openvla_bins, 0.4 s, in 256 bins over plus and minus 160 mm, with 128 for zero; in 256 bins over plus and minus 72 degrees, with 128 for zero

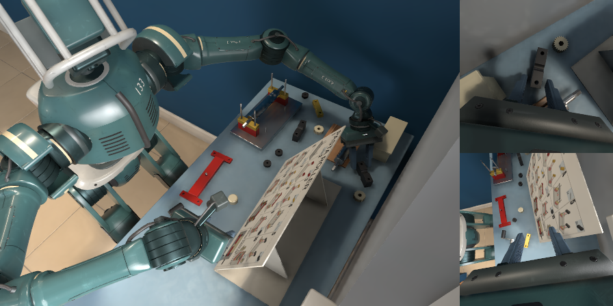R -25 157 727, 33 8 94, 84 43 -33, 50. L 408 33 1094, 14 91 40, -98 17 -4, 37. Base. Camera 950, -7 -60 -80

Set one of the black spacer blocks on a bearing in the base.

128 128 128 128 128 128 117 129 135 131 128 128 128 87 128 128 128
